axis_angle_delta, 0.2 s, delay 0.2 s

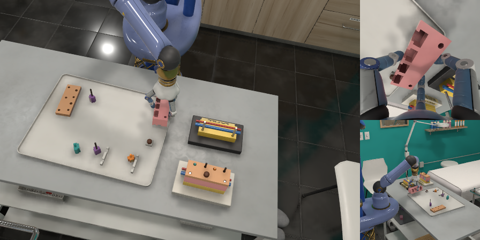R 491 169 867, 1 2 -100, -11 99 2, 61, tips 0 -45 144, 28 20 140, -29 20 141. Base. Camera 1162 271 1805, -56 -3 -83, -20 98 9

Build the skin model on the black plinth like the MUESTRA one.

position: 1.0 3.4 7.1; rotation: -0.02 0.01 -1.00 25.8; gripper: 4.6; thumb: 0.0 1.3 -0.3; index: -0.5 -0.7 -0.2; middle: 0.5 -0.6 -0.2
